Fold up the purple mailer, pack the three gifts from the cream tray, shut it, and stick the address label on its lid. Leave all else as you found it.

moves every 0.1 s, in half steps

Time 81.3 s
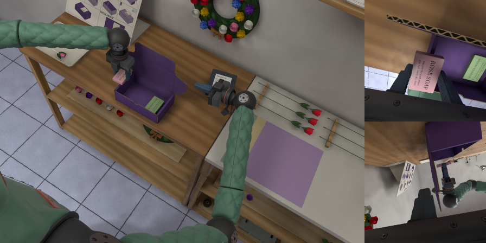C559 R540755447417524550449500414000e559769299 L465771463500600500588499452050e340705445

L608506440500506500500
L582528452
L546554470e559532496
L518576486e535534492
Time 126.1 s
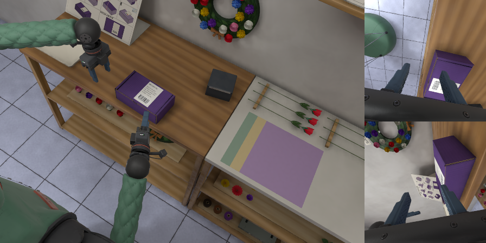C559 R491763410508506599500600494060e467805239 L445748447511599492557500582060e315710436

L497494497
L497494497
L499496498
hold
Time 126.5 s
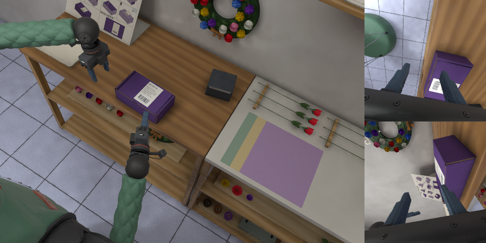C559 R491762410508506599500600494060e466805239 L444748447511599492557500582060e315710436

hold
hold
hold
hold
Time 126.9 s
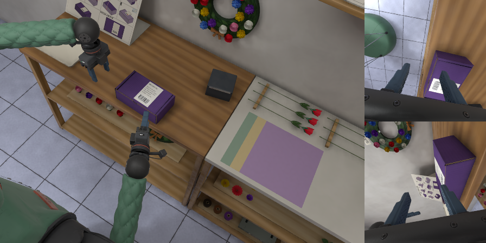C559 R491763410509506599500600494060e467805239 L444748447511599492557500582060e315710436

hold
hold
hold
hold
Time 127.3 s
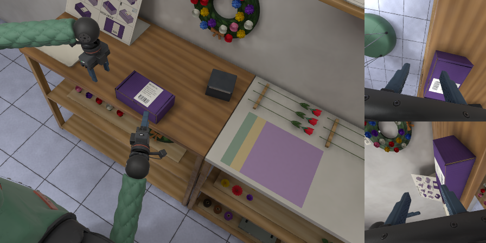C559 R491762410509506599500600494060e466805239 L444748447511599492557500582060e315710436

done
